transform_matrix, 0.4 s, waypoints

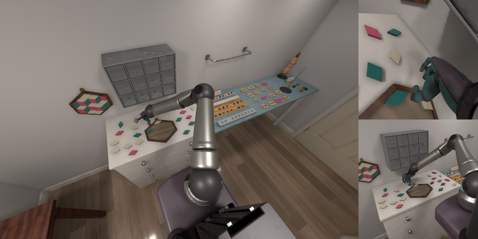R 646 116 48, -1 0 -100, 95 30 -1, 28, tips 16 17 106, 16 77 108, 6 43 74, -10 40 66, -21 39 59. Base. Camera 12 121 797, 57 -26 -78, -42 -91 0
matrix: -0.299 0.954 -0.005 0.646 0.954 0.299 -0.002 0.116 -0.001 -0.006 -1.000 0.048; gripper: 0.028; thumb: 0.016 0.017 0.106; index: 0.016 0.077 0.108; middle: 0.006 0.043 0.074; ring: -0.010 0.040 0.066; little: -0.021 0.039 0.059
base: 0.000 0.000 0.000

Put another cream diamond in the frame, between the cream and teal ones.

matrix: -0.076 0.997 0.000 0.663 0.997 0.076 -0.001 0.221 -0.001 0.000 -1.000 0.020; gripper: 0.027; middle: 0.006 0.043 0.073
